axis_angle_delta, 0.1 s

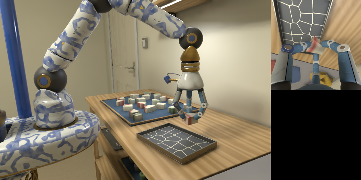R 480 -262 93, -1 0 -100, 99 -14 -1, 34, tips 0 -24 146, 22 13 146, -22 13 146. Base. Camera 61 -760 310, 40 90 -19, 91 -41 -4

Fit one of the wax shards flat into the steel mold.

position: 0.0 -5.1 -0.1; rotation: -0.09 -0.12 0.99 4.0; gripper: 1.9; thumb: 0.0 0.5 -0.2; index: -0.8 -0.3 -0.3; middle: 0.9 -0.4 -0.3
base: 0.0 0.0 0.0
